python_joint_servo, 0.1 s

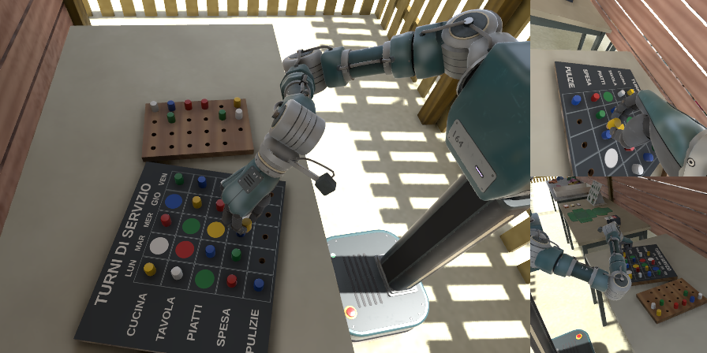R joints 56 29 -58 115 41 -86 42, 515 21 119, 0 1 -100, 90 44 1, 12, tips 15 33 124, 24 61 125, 6 59 125, -10 43 56, -22 42 51. Torso joints 658. Base. Camera 574 315 715, -16 -55 -82, -98 18 7
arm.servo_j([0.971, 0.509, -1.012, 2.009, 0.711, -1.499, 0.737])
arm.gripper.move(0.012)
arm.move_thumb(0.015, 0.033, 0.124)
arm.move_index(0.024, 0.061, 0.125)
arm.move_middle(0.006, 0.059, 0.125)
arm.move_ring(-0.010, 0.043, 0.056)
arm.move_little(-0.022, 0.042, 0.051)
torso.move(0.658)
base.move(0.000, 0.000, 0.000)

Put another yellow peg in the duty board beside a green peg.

arm.servo_j([0.941, 0.437, -1.069, 2.019, 0.644, -1.503, 0.770])
arm.gripper.move(0.000)
arm.move_thumb(0.016, 0.047, 0.120)
arm.move_index(0.023, 0.053, 0.123)
arm.move_middle(0.005, 0.053, 0.123)
arm.move_ring(-0.011, 0.042, 0.056)
